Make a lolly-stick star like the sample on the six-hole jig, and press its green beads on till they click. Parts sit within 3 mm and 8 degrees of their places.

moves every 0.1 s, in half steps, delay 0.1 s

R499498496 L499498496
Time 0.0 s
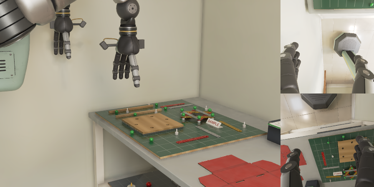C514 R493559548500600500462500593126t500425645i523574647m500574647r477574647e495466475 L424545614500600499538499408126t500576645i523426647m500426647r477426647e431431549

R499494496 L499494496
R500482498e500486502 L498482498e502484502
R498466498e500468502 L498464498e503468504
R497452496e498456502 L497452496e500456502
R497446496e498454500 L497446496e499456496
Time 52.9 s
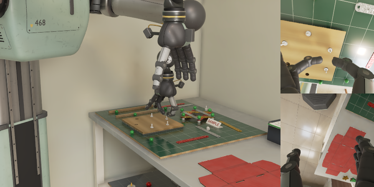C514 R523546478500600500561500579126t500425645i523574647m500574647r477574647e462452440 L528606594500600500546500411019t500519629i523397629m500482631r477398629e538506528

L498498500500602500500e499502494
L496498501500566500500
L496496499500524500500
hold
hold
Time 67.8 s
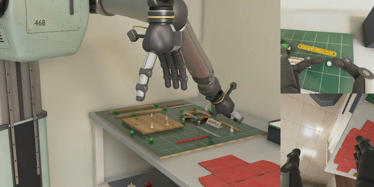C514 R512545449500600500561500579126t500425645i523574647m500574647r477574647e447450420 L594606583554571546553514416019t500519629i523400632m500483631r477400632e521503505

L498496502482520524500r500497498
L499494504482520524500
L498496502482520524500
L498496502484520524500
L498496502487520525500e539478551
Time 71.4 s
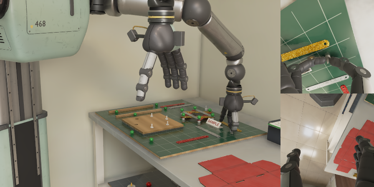C514 R512545449500600500561500579126t500425645i523574647m500574647r477574647e446451420 L593618581500600500496500400007t500514629i523398630m500489631r477399631e545502544

L496492501i500506505r500503503
L496486501t500497499i500506504r500506504
L498480498i500506504r500506504
L498476498
hold
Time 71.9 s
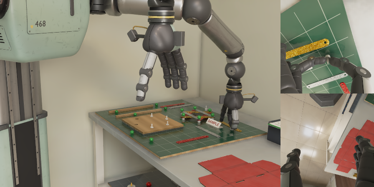C514 R512545449500600500561500579126t500425645i523574647m500574647r477574647e446451420 L593615581500600500496500400007t500514629i523407636m500489631r477407637e545500543

L496492501i500502501r500501501
hold
hold
L486486503500490500500e500486498
L471474508500482500500e500474492
L446468517500474500500e496466482
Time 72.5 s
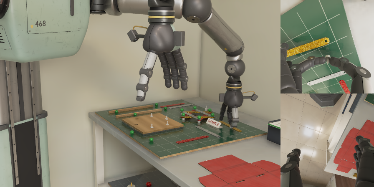C514 R512545449500600500561500579126t500425645i523574647m500574647r477574647e446451420 L592613582500600500499500400007t500514629i523410638m500489631r477409638e545498542

L422470526502470502500e495470475
L406480530500466500500e494474479
L401492533500466500500
L399498533500468500500
L399498533500468500500
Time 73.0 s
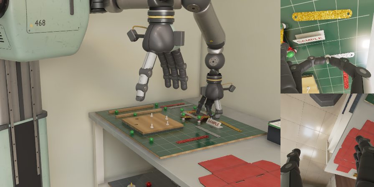C514 R512545449500600500561500579126t500425645i523574647m500574647r477574647e447450420 L572607588500600500527500404007t500514629i523410638m500489631r477409638e544490537

L399498533500466502500
L398498531500466502500e505498513
L397498534500466500500e509498525
L401496533500468500500
L397498534500468502500
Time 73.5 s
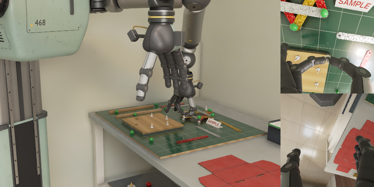C514 R512545449500600500561500579126t500425645i523574647m500574647r477574647e447451420 L542607598500600500558500418007t500514629i523410638m500489631r477409638e545490541

L399498533500468502500
L399498533500468500500
L397498534500466500500
L401498533500466500500
L401500533500466500500
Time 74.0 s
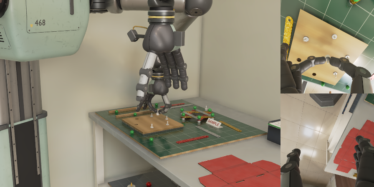C514 R512545449500600500561500579126t500425645i523574647m500574647r477574647e447451420 L518607606500600500578500437007t500514629i523410638m500489631r477409638e548494553

L416510528500468500500
L433518522500470500500
L462522512500480500500e496522542
L482518504500490500500e498510519
L494510499
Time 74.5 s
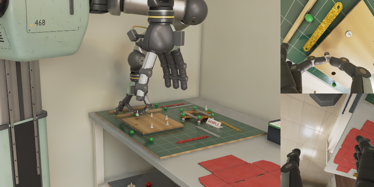C514 R512545449500600500561500579126t500425645i523574647m500574647r477574647e447451420 L499611612500600500592500461007t500514629i523410638m500489631r477409638e549502572

hold
hold
hold
L498500500
L500502500
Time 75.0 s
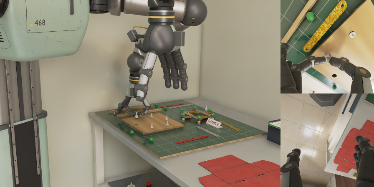C514 R512545449500600500561500579126t500425645i523574647m500574647r477574647e447451420 L498612612500600500593500462007t500514629i523410638m500489631r477409638e548503573

L500504498
L498506498
L498508498
L498508500
hold
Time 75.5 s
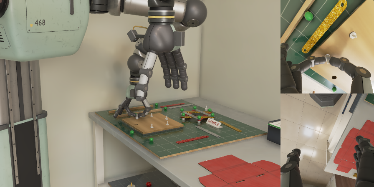C514 R512545449500600500561500579126t500425645i523574647m500574647r477574647e447451420 L499614612500600500593500462007t500514629i523410638m500489631r477409638e548505573

hold
hold
L498500498t500499499m500502499
Lt500500499m500501500
L496500501t500501500m500499500
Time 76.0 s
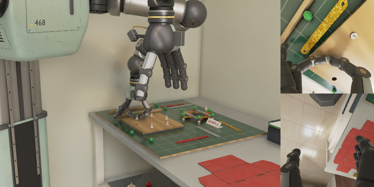C514 R512545449500600500561500579126t500425645i523574647m500574647r477574647e447451420 L499615612500600500593500462007t500514629i523410638m500489631r477409638e548505573

L496500501
Lt500502500m500498500
Lt500504500i500495497m500495500r500495496
Lt500505500i500493495m500494500r500492494
L498494500i500492495r500491493
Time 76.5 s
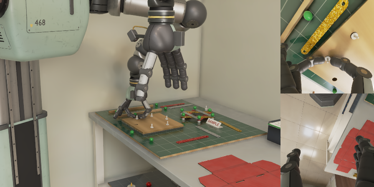C514 R512545449500600500561500579126t500425645i523574647m500574647r477574647e447451420 L498615612500600500593500462014t500517629i523406636m500485631r477405635e548505573

L500484502i500493495r500493495
L507474503i500494496
L523466512r500498498
L544464524i500498498r500499499
L567476535
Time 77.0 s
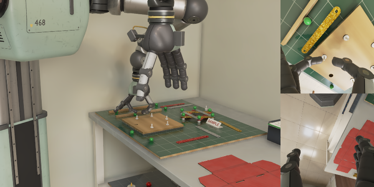C514 R512545449500600500561500579126t500425645i523574647m500574647r477574647e447451420 L502609614500600500593500462019t500519629i523399630m500483631r477399630e549501572

L583490544i500498498
L589496547i500497497
L590498549
L592498550
L590498549
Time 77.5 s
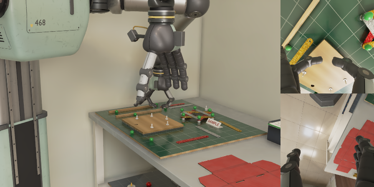C514 R512545449500600500561500579126t500425645i523574647m500574647r477574647e447451420 L528608628499600500593501462019t500520629i523400631m500483631r477397629e549495570

L592498548
L590498549
L592498548
L592498548
L589498547
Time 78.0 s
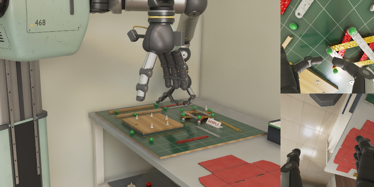C514 R512545449500600500561500579126t500425645i523574647m500574647r477574647e447451420 L554608641499600500593501462019t500520629i523400631m500483631r477397629e549495580

L590498549500500498500
L589498547
L587498547
L573506538
L557514529
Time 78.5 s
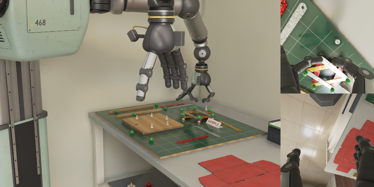C514 R512545449500600500561500579126t500425645i523574647m500574647r477574647e447451420 L575608653499600500593501462019t500520629i523400631m500483631r477397629e545497595

L532516518
L514514507
hold
L498500498
hold
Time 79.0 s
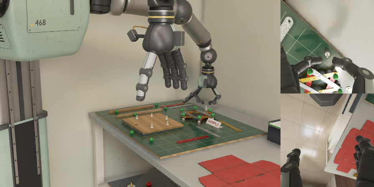C514 R512545449500600500561500579126t500425645i523574647m500574647r477574647e446451420 L582612656500600500593500462019t500520629i523400631m500483631r477397629e540503605

hold
hold
hold
L495496497
hold
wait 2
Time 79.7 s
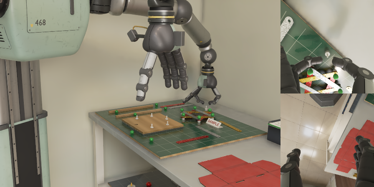C514 R512545449500600500561500579126t500425645i523574647m500574647r477574647e447451420 L582612656500600500593500462019t500520629i523400631m500483631r477397629e540503605

L496506499
L496514499
L496518499
L498518498t500498500i500498498m500502500
L498514498t500495500m500505500
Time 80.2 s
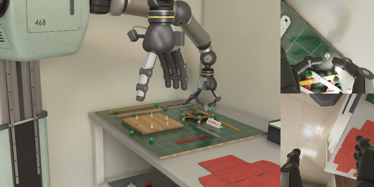C514 R512545449500600500561500579126t500425645i523574647m500574647r477574647e447451420 L582615656500600500593500462019t500520629i523400631m500483631r477397629e539505606

L496506499t500495500m500505500
Lt500495500i500497497m500505500
Lm500505500
Lt500497500m500505500
Lt500497500m500505500
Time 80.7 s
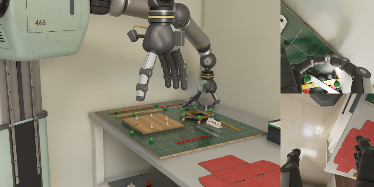C514 R512545449500600500561500579126t500425645i523574647m500574647r477574647e446451420 L582618656500600500593500462008t500514629i523401632m500488631r477397629e538507607

Lt500500499m500502499
Lt500499498i500499499m500503497r500504503
Li500501500r500506505
Lt500497498i500501501m500504498r500506505
L496492499i500501501r500506505e498510500
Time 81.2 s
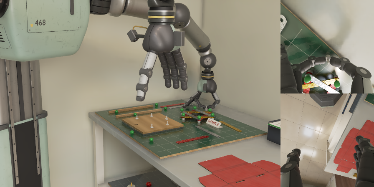C514 R512545449500600500561500579126t500425645i523574647m500574647r477574647e447451420 L582618656500600500593500462007t500515629i523402634m500490631r477400632e538507607

L496486499r500506505e502506500
L495480497e505496493
L497476496
L496482499r500499499
hold
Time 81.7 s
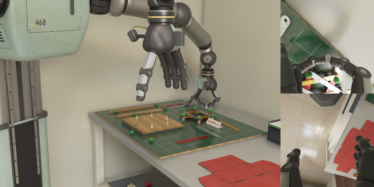C514 R512545449500600500561500579126t500425645i523574647m500574647r477574647e447450420 L582614656500600500593500462007t500514629i523404635m500490631r477407637e540506605

hold
Lr500501500
L495496497
L486486491r500503502
L474476481
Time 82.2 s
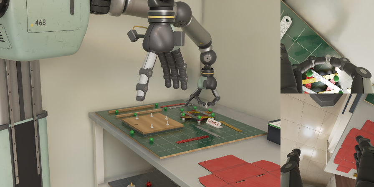C514 R512545449500600500561500579126t500425645i523574647m500574647r477574647e447451420 L581614656500600500593500462007t500514629i523404635m500490631r477408637e541505603

L454470465
L435470452
L421478443
L414490440
L410496439
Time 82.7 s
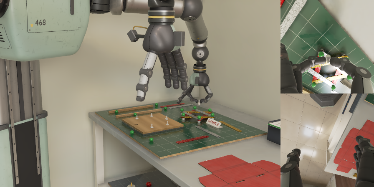C514 R512545449500600500561500579126t500425645i523574647m500574647r477574647e447451420 L567607644501600500593500462007t500514629i523404635m500490631r477409638e548499581

L410498441
L412498439
L411498437
L414498438e499496447
L414500438e497498456
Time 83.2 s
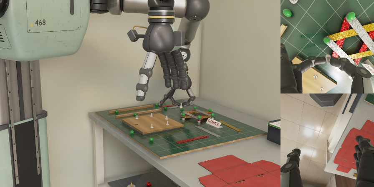C514 R512545449500600500561500579126t500425645i523574647m500574647r477574647e447450420 L546607629501600500593500462007t500514629i523404635m500490631r477409638e549499566

L412498439e497498454
L412498439
L414498438
L414500438
L414500440
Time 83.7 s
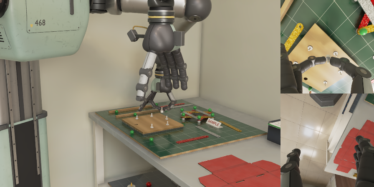C514 R512545449500600500561500579126t500425645i523574647m500574647r477574647e447451420 L523607612500600500593500462007t500514629i523404635m500490631r477409638e548499554

L414500440
L417510444
L426520448
L445522462
L467518476
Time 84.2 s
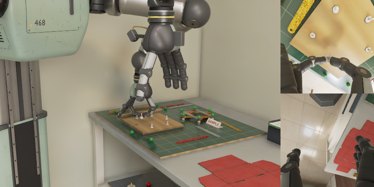C514 R512545449500600500561500579126t500425645i523574647m500574647r477574647e447451420 L501610597500600500593500462007t500514629i523404635m500490631r477409638e546505549

L483510489
L493502497
hold
hold
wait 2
L500500500
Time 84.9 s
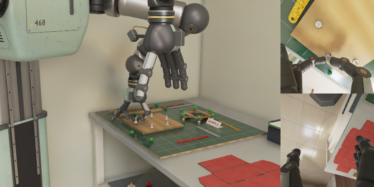C514 R512545449500600500561500579126t500425645i523574647m500574647r477574647e447451420 L497612593500600500593500462007t500514629i523404635m500490631r477409638e545508548

hold
hold
L496498501
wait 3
L496500501
L496504501
L498508500
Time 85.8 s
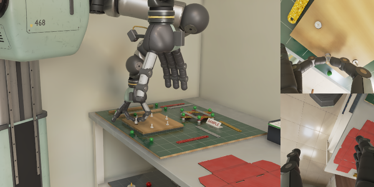C514 R512545449500600500561500579126t500425645i523574647m500574647r477574647e447451420 L497613594500600500593500462007t500514629i523404635m500490631r477409638e545508548

L498508500
L498506500
hold
L498500500
hold
hold
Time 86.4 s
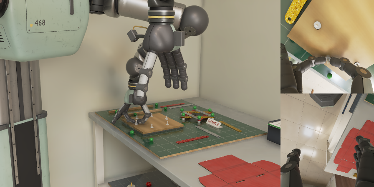C514 R512545449500600500561500579126t500425645i523574647m500574647r477574647e447451420 L497615594500600500593500462007t500514629i523404635m500490631r477409638e545510547

L498500498t500498499
L498502498t500499500m500501500
Lt500501500m500499500
hold
Lt500502500m500498500
Lt500504500i500497498m500495500r500495497
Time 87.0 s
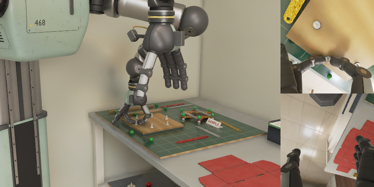C514 R512545449500600500561500579126t500425645i523574647m500574647r477574647e447451420 L498615594500600500593500462008t500515629i523404635m500489631r477409638e545510547

L496496501t500505500i500496496m500493500r500492494
L496494501t500503500i500495496r500491493
L498486500
L498474500r500494495
L498456500i500496496r500494494
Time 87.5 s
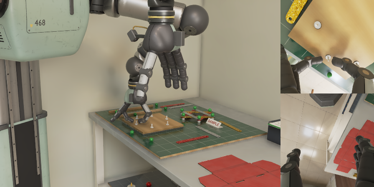C514 R512545449500600500561500579126t500425645i523574647m500574647r477574647e447451420 L498613594500600500593500462018t500519629i523401632m500483631r477402634e545509547

L496446501r500496496
L496462501i500497497r500497497
L496486499i500497498r500496496
Lm500500499r500496496
Li500497497
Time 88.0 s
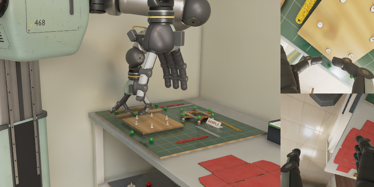C514 R512545449500600500561500579126t500425645i523574647m500574647r477574647e447451420 L497605594500600500593500462019t500519629i523399631m500482631r477400632e547502549

hold
R496494501 L496500501
R496484501e502488502 Le496496493
R496474499e502476502 L498500500e494492489
R498468498e504470501 Le493492485
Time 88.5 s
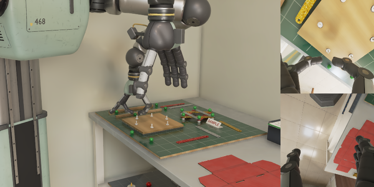C514 R512543449500600500561500579126t500425645i523574647m500574647r477574647e447449420 L497605594500600500593500462019t500519629i523397629m500482630r477401632e547502549

R496468501e504470501 Le490492484
R496464501e504468501 Le490490484
R496468499e502470502 L498498498e491490486
R498474498e502476502 Le493492487
R496482501e502484502 L498496500e494494489
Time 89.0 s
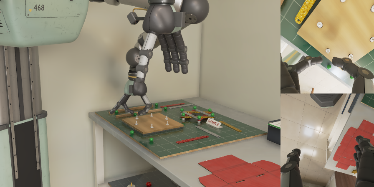C514 R512534449500600500561500579126t500425645i523574647m500574647r477574647e447439420 L497605594500600500593500462019t500519629i523397629m500482630r477401632e544500547

R496490501 Le496496491
hold
hold
L496482499
L496468499
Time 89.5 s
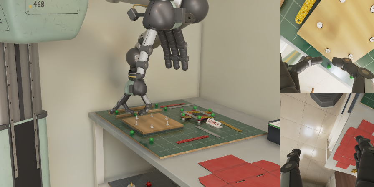C514 R512533449500600500561500579126t500425645i523574647m500574647r477574647e447438420 L498605594500600500593500462019t500519629i523397629m500482630r477401632e544500546

L496476501r500496496
hold
L498498500
hold
Lm500500501r500496496
Lt500506506m500494506
Lt500521515m500477516
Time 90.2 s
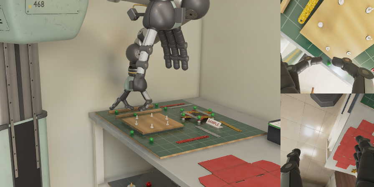C514 R512533449500600500561500579126t500425645i523574647m500574647r477574647e447438420 L497601594500600500593500462019t500519629i523397629m500482630r477401633e545497547

Lt500542518m500457517
Lt500548511m500451510r500496496
Lm500465501
Lt500521498m500482497
Lt500512497
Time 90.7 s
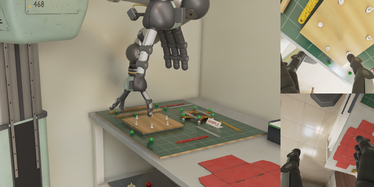C514 R512533449500600500561500579126t500425645i523574647m500574647r477574647e447438420 L497601594500600500593500462114t500564648i523397629m500432648r477402633e545497547

Lr500496496
Lt500501499m500501500
L502498498500504500500t500496499m500505500
L509498494500508500500t500492499m500509500r500495496
L518498488500510500500t500490500m500511500
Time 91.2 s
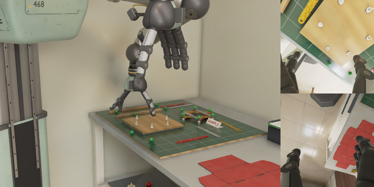C514 R512533449500600500561500579126t500425645i523574647m500574647r477574647e447438420 L498601593500600500592500461126t500572645i523397629m500429647r477402633e545496547

L525498483500512500500t500490500m500511500
L532498479500514500500t500491500m500511500
L536498478500514500500t500493500m500511500
L536498478500512500500t500494500m500511500
L538500478500512498500t500494500m500511500
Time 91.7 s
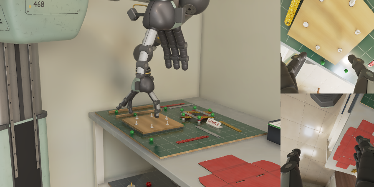C514 R512533449500600500561500579126t500425645i523574647m500574647r477574647e447438420 L506601589499600500587501451096t500559645i523397629m500445647r477398630e542492537

L536500478500512498500t500493500m500511500
L536498478500514500500t500492499m500512500
L536498478500514500500t500491500m500512500
L536498478500512500500t500491500m500512500
L538498478500512500500t500491500m500512500
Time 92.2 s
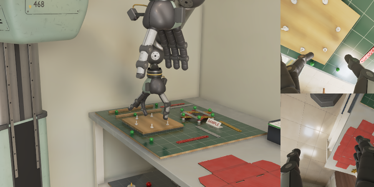C514 R512533449500600500561500579126t500425645i523574647m500574647r477574647e447438420 L516601583499600500581500441071t500550645i523397629m500462647r477398630e539487527

L536498478500514500500t500491500m500512500e488478474
L536500478500514498500t500491500m500512500e487486476
L536500478500512498500t500491500m500512500e479502466
L536498478500512500500t500490500m500507500e472514461
L536498476500514500500t500489500m500506500e477506466
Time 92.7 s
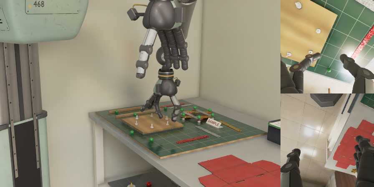C514 R512533449500600500561500579126t500425645i523574647m500574647r477574647e447438420 L527601578500600500573500432042t500539645i523397629m500479647r477398630e535484520

L536498476500514500500t500488500m500505500e485494479
L538500478500512500500t500487500
L537498480500512500500t500487499
L537498480500514498500t500497499m500504499
L536498478500514498500t500492497i500504503m500512495r500501501
